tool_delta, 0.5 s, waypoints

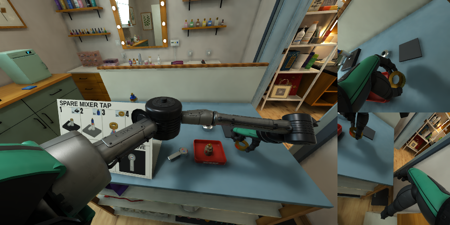R 416 366 47, 0 100 -1, 46 1 89, 96, tips 15 -12 123, 21 106 124, 4 106 125, -13 107 122, -28 104 102. L 286 412 295, 0 100 0, 28 0 -96, 41, tips 15 -15 124, 24 -71 125, 6 -70 125, -10 -40 59, -21 -41 53. Base. Head 27 32. Camera 487, -3 62 79, 100 5 0

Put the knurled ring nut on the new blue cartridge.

R502499498499501499500t500500500 L489488401500500490486t501477495i498512497m500511496r500499498l500499498 B500500500
